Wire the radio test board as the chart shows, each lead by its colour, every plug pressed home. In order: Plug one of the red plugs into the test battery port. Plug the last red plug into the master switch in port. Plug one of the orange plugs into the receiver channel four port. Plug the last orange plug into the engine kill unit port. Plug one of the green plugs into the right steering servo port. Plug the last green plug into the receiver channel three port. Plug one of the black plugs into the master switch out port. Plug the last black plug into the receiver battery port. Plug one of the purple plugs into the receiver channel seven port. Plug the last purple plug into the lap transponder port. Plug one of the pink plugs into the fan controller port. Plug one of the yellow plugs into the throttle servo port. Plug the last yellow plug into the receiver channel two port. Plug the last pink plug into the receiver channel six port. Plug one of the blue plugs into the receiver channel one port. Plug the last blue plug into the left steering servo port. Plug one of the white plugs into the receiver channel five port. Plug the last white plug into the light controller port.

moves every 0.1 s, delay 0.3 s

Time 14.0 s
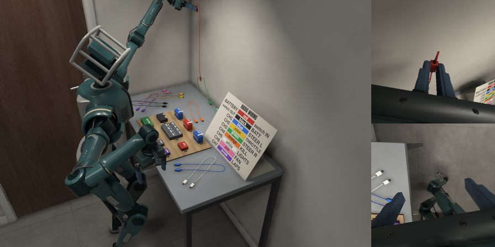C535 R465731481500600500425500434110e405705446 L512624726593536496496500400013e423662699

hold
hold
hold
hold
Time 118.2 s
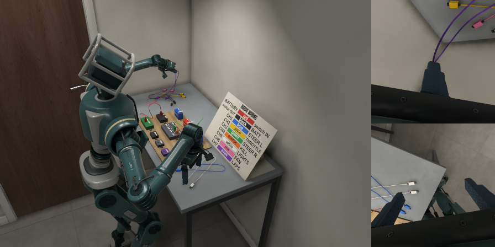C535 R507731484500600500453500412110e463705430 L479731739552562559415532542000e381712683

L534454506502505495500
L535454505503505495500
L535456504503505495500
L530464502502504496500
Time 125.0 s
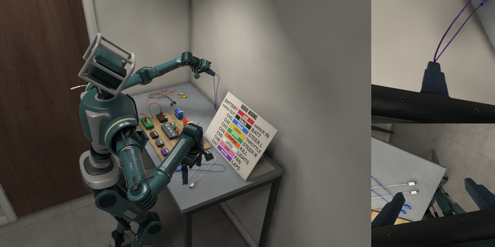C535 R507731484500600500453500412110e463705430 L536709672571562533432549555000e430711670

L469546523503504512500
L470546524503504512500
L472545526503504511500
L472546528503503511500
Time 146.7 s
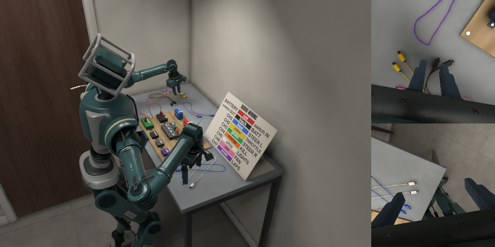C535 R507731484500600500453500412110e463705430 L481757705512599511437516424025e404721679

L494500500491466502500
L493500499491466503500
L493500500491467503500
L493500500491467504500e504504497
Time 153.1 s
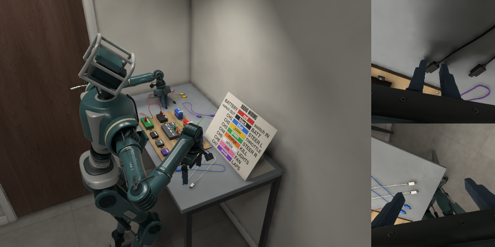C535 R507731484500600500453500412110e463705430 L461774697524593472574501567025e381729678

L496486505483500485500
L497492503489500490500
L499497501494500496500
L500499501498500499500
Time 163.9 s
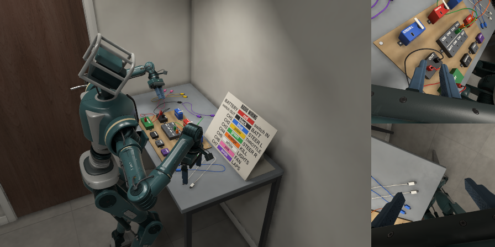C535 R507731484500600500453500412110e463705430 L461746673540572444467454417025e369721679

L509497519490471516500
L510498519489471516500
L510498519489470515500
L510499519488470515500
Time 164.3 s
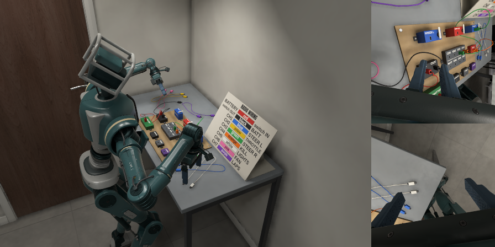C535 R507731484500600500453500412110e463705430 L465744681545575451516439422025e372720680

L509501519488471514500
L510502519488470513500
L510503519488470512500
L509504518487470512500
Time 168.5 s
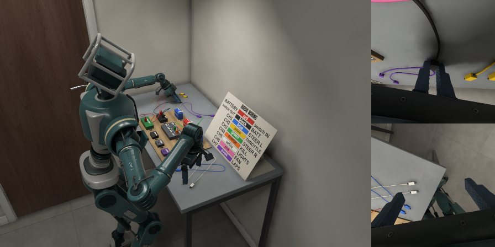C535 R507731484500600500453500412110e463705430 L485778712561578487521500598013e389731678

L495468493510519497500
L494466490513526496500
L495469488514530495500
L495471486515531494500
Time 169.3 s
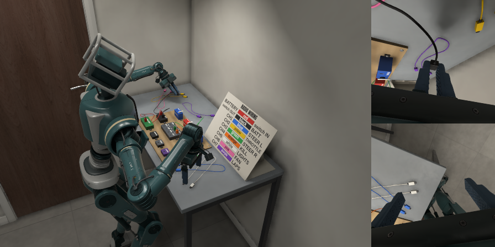C535 R507731484500600500453500412110e463705430 L481755705558578475570468564013e385723680

L495481475514530490500
L495486473514530490500
L495489472513530489500
L494493471512529488500e494505498
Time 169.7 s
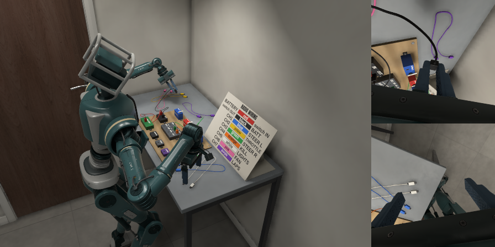C535 R507731484500600500453500412110e463705430 L479746695556576467583448520013e382721681

L493496470513529487500e492505498
L493498469513529486500
L493499469512529486500
L493500469512529485500
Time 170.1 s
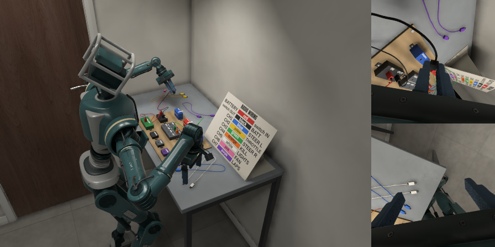C535 R507731484500600500453500412110e463705430 L477743682552575459571435473013e380722680

L492500469512529484500
L492500470511528484500
L492500470511528484500
L492500470511528482500
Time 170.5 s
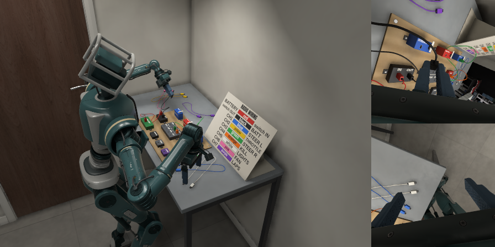C535 R507731484500600500453500412110e463705430 L474743669549572451536432436013e376723680

L491501470510527482500
L491501470510527482500
L491502470510527481500
L491502470509527480500
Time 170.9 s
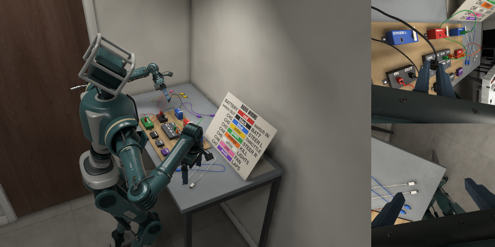C535 R507731484500600500453500412110e463705430 L470743656545569443490441420013e373724679

L491504470508526480500
L492507471508526479500
L493511473508525478500
L496519478508524478500
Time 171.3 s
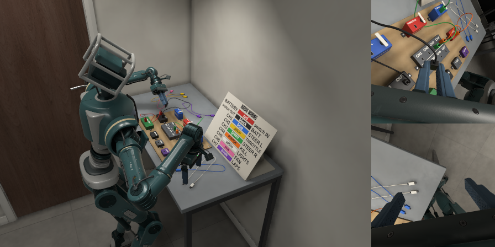C535 R507731484500600500453500412110e463705430 L466744641540565435439466428013e372727677

L498528483507522480500
L500533488504516486500
L501533492503508493500
L501525494502503497500
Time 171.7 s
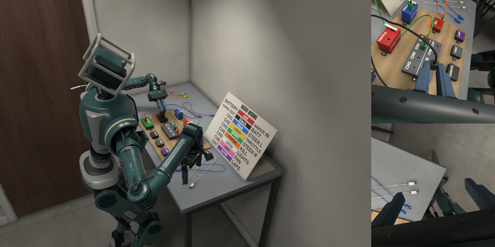C535 R507731484500600500453500412110e463705430 L465754632536561429413495452013e371735674

L501514497
L501506499500500500500
hold
hold
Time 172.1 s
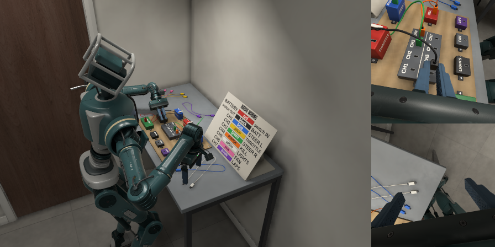C535 R507731484500600500453500412110e463705430 L465763630535561429410500456013e371740671

hold
L499502501
L496505501
L496508501
L497508500
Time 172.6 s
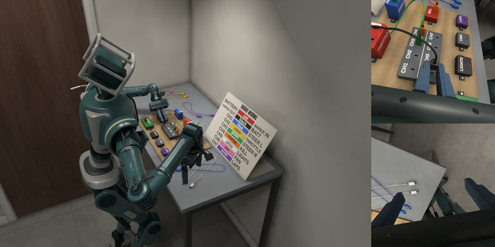C535 R507731484500600500453500412110e463705430 L465763631535561429410500456013e371740671

L500507500
L500507500
L500507500
L499508500
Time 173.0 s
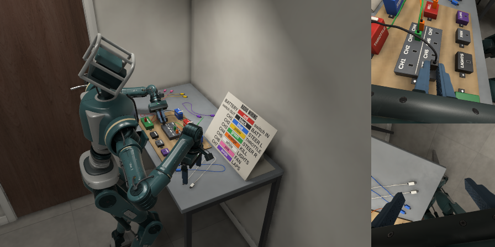C535 R507731484500600500453500412110e463705430 L464767631535561429410500456013e370740670

L499508500
L500508500
L500508500
L500507501
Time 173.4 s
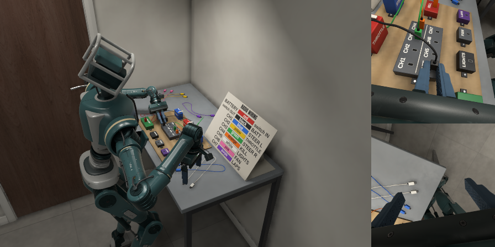C535 R507731484500600500453500412110e463705430 L464768631536560428410501456013e369741670

L499507501
L499508501
hold
hold
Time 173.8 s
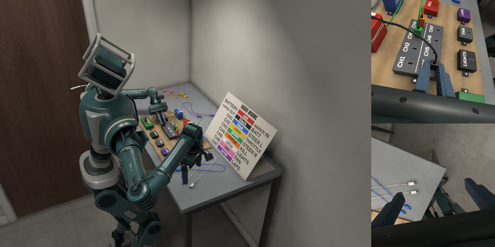C535 R507731484500600500453500412110e463705430 L464769631536560428410501456013e369741670

L500501501501500501500
L500501501502500501500
hold
hold
hold
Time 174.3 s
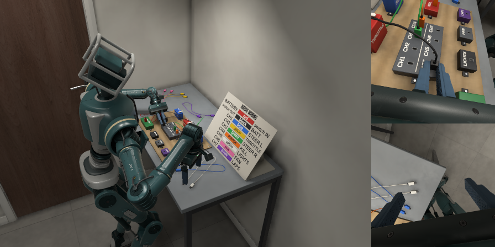C535 R507731484500600500453500412110e463705430 L464769630536560428410501456013e369741670

L500501501501500501512
hold
hold
hold
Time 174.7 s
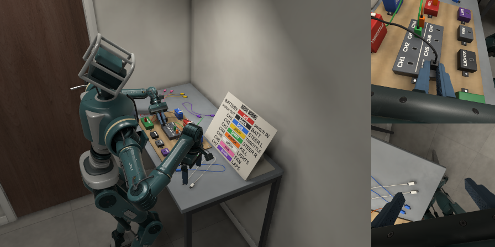C535 R507731484500600500453500412110e463705430 L464769631535561429410501456022e370741670

L498499503
L495496509
L491487518
L487475527
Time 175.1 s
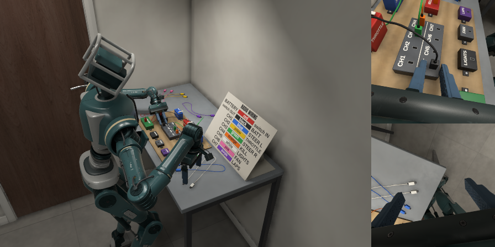C535 R507731484500600500453500412110e463705430 L464769632535561429410501456025e369741670

L489461524
L495447512
L500439502
L502437499
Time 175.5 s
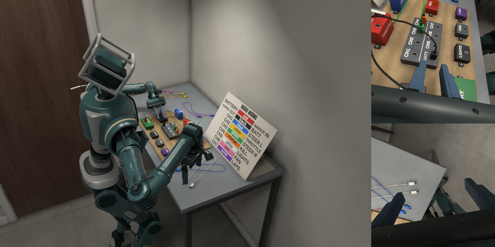C535 R507731484500600500453500412110e463705430 L459759640535561429410501456025e365732673

L503437498
L504437498
L510441498
L520447496
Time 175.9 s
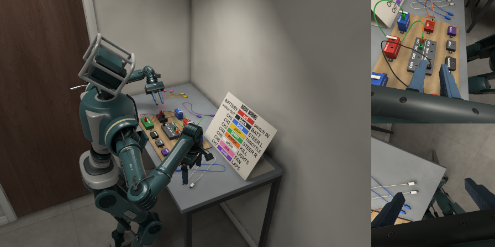C535 R507731484500600500453500412110e463705430 L460732641535561429410501456025e370725678

L530469494
L537503493
L534531494
L524546496
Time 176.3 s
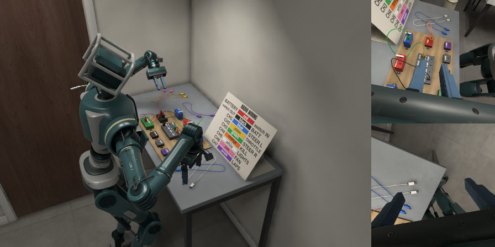C535 R507731484500600500453500412110e463705430 L467711639535561429410501456025e388723680

L513544498
L506531499
L503518500
hold
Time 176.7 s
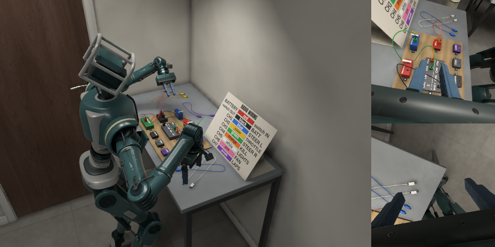C535 R507731484500600500453500412110e463705430 L478727637535561429410500456025e393730678

L500502500
hold
hold
hold
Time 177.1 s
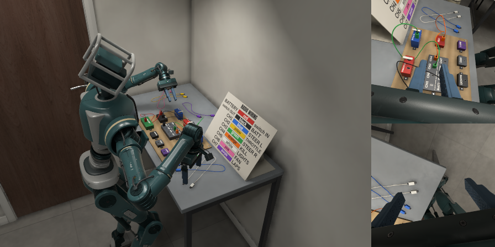C535 R507731484500600500453500412110e463705430 L479732637535561429410501456025e392732677

L501500500499499501500
L503501501499497503500
L504502503498495505500
L505503504498493507500
L507504505497491508500e504503498
L509505505496488510500e506504497
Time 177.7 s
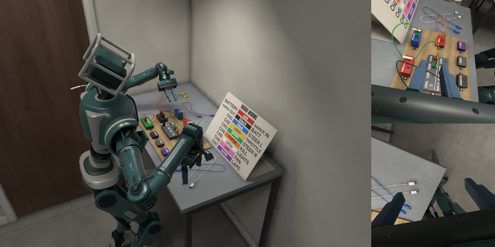C535 R507731484500600500453500412110e463705430 L480732638535561429412497453025e393732677

L510506506496486513500e507503498
L511507507495485515500e508501499
L512508508494483516500e509502498
L513509509494481517500e508502498
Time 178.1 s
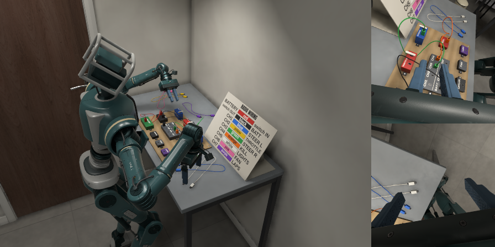C535 R507731484500600500453500412110e463705430 L483734640537563432421483441025e395733676

L514510509493479518500e509501498
L515510509493478519500e510501498
L515511510492476520500e511501497
L516512511492474521500e512501497
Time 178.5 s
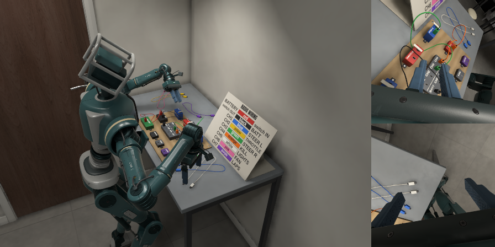C535 R507731484500600500453500412110e463705430 L488737643539566436445460426025e399733675

L516512511492473522500e512501496
L516513510491472522500e513501496
L516513510491470522500e512501496
L516513511491469522500e513500496
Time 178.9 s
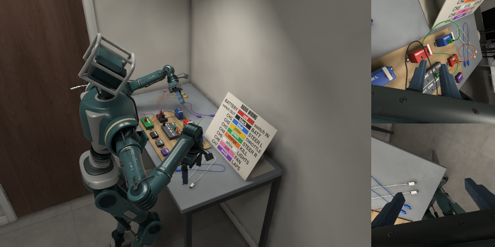C535 R507731484500600500453500412110e463705430 L495743648541571443496439421025e404734674

L515513511491469521500e513500496
L515514510491469521500e514500495
L515514510491468520500
L514513510492467520500
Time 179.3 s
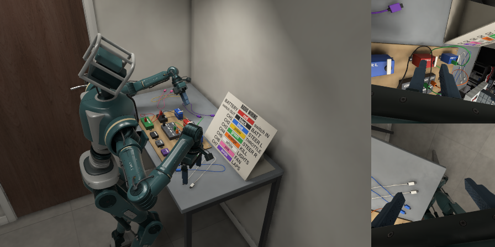C535 R507731484500600500453500412110e463705430 L502749653541577450549436441025e410734672

L513512510492467519500
L512512509493467518500
L512512509493467517500
L511511509494468515500
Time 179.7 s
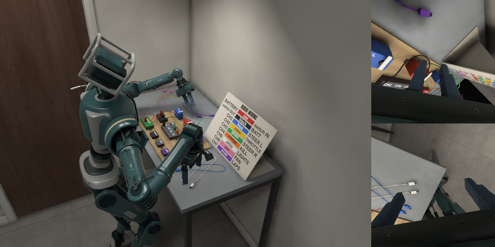C535 R507731484500600500453500412110e463705430 L508754657539582458582448476025e416733670

L510511509495469514500
L509510508495470513500
L508509507495472512500
L507507507496473510500
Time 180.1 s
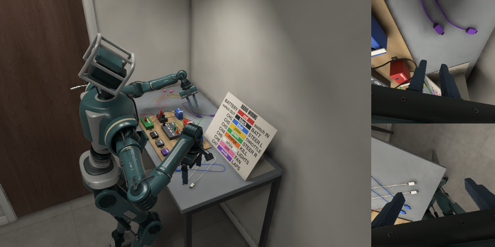C535 R507731484500600500453500412110e463705430 L513759661536588469592472529025e421732668

L507507506497475509500
L506506506498476508500
L505505505498479507500
L504504505498481506500
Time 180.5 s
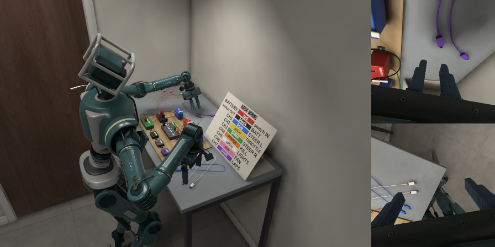C535 R507731484500600500453500412110e463705430 L516763664533591477576489565025e426731666

L503504505498484505500
L503503504499486504500
L502503503500489503500
L502502502500492502500
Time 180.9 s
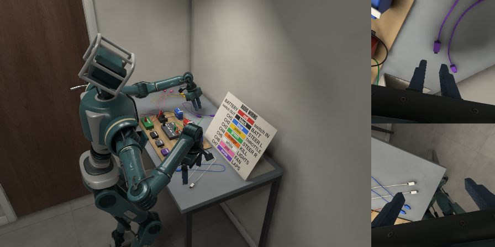C535 R507731484500600500453500412110e463705430 L518764666531594483557497582025e429730665

L501501501499494501500
hold
L500500500
hold
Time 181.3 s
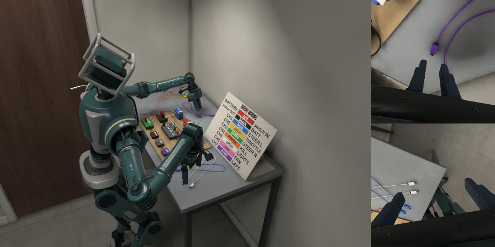C535 R507731484500600500453500412110e463705430 L519766667529595486543500590025e430730664

hold
L499507500501503501500
L498515500501506502500
L498522500501508502500
L498524500501508502500
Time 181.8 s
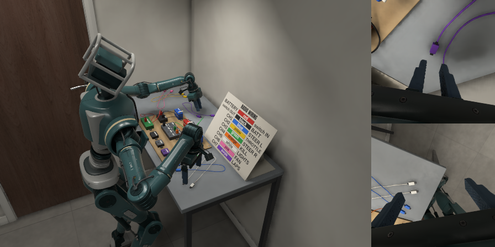C535 R507731484500600500453500412110e463705430 L519766668529595486543500590025e430730664

L498521500501505502500
L499515500
L500509500
L500505500
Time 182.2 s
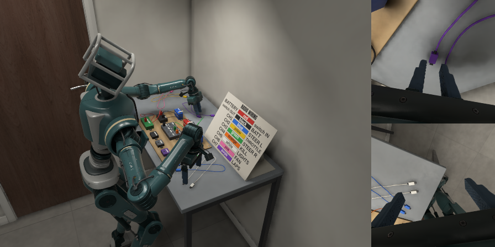C535 R507731484500600500453500412110e463705430 L518775667525596485552500585025e431732662

hold
L500501500
L500500500500500500475
hold
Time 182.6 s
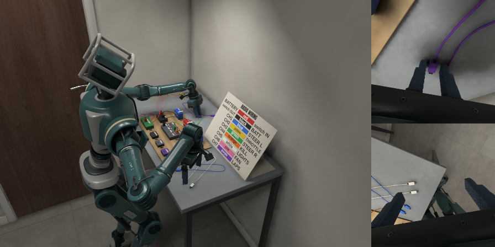C535 R507731484500600500453500412110e463705430 L518779668524596485553500585025e431733661

hold
hold
hold
hold
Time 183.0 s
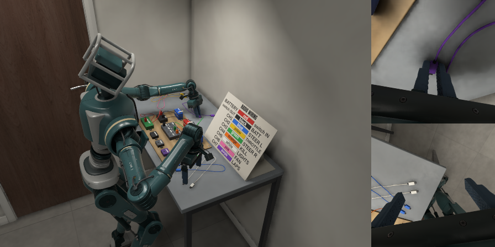C535 R507731484500600500453500412110e463705430 L518779668524596485553500585013e431733661

L500493500
L500484501501501500500
L500477502503507499500
L500476502505515498500
L501482503508525497500
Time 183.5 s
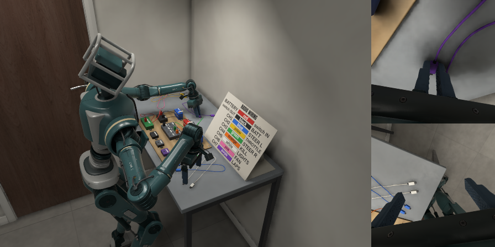C535 R507731484500600500453500412110e463705430 L518777668524596485553500585013e431732662

L501490503510533497500
L501495503511535497500
L501496504511536497500
L501498505511535498500
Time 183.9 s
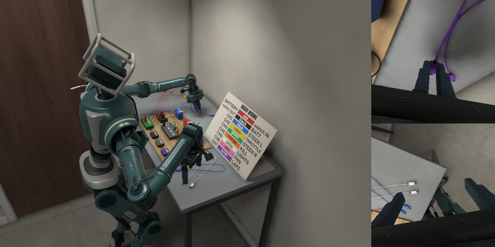C535 R507731484500600500453500412110e463705430 L518768669523597488578489561013e432727664

L501499505511535498500
L501500505511535498500
L501500506511535499500
L501501506510535500500
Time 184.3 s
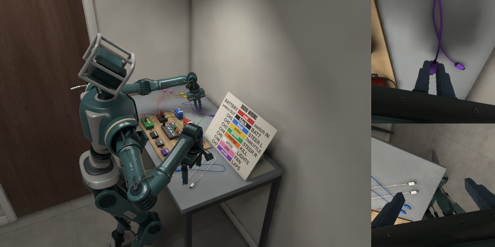C535 R507731484500600500453500412110e463705430 L518767671521597492596481518013e433724664

L501501505510536500500
L501501505510536500500
L500501506510536500500
L501501506509535501500
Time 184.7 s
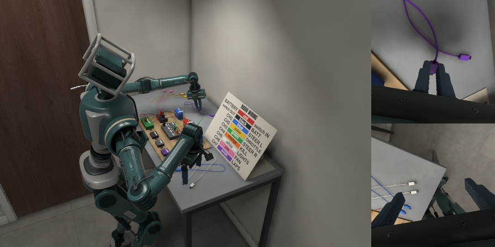C535 R507731484500600500453500412110e463705430 L519767673519598497589482459013e434722664

L501501506509535502500
L501501505509535502500
L501501506510536502500
L501501506509536503500
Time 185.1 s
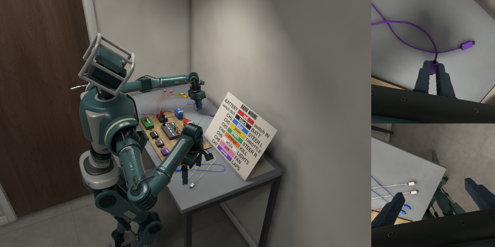C535 R507731484500600500453500412110e463705430 L519767675517599502556492418013e436719664

L501501505509535503500
L501501505509535504500
L501502506509536504500
L501502505508536505500
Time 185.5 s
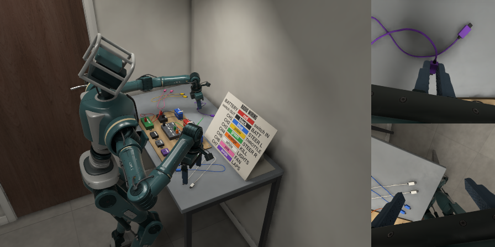C535 R507731484500600500453500412110e463705430 L519768678515599506514504401013e437717664

L500503504508533505500
L500502503505521503500
hold
hold
